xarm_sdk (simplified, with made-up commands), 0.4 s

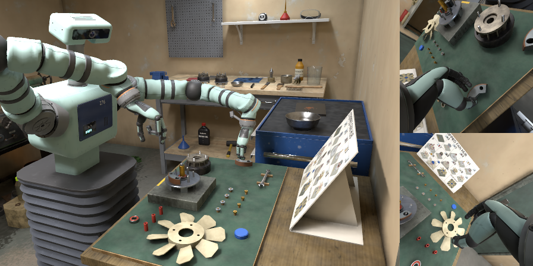R 428 -166 275, 0 0 -100, 100 0 0, 31, tips 12 9 104, 13 69 105, 5 37 62. L 566 297 63, -1 34 -94, 1 94 34, 24, tips 13 -21 104, 20 -58 105, 5 -57 105. Base. Camera 885 -912 583, -37 87 -32, 93 37 -4
right.set_servo_cartesian([428.3, -165.7, 275.3, 179.9, -0.1, 90.1])
right.set_gripper_position(327)
right.move_thumb(12.4, 9.2, 104.0)
right.move_index(12.5, 69.1, 105.0)
right.move_middle(5.2, 36.6, 62.1)
left.set_servo_cartesian([566.0, 296.8, 63.1, 160.1, -0.7, 179.6])
left.set_gripper_position(248)
left.move_thumb(12.6, -21.4, 104.2)
left.move_index(20.0, -57.9, 105.1)
left.move_middle(5.2, -57.1, 104.7)
base.move(0.0, 0.0, 0.0)

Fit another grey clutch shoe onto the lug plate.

right.set_servo_cartesian([428.3, -166.1, 275.3, 179.9, -0.2, 90.1])
right.set_gripper_position(325)
right.move_thumb(12.5, 9.1, 104.0)
right.move_index(12.6, 68.4, 105.0)
left.set_servo_cartesian([566.5, 295.4, 59.9, 159.9, -0.3, 179.5])
left.set_gripper_position(245)
left.move_thumb(12.8, -21.3, 104.2)
left.move_index(19.9, -57.4, 105.1)
left.move_middle(5.0, -57.0, 104.9)
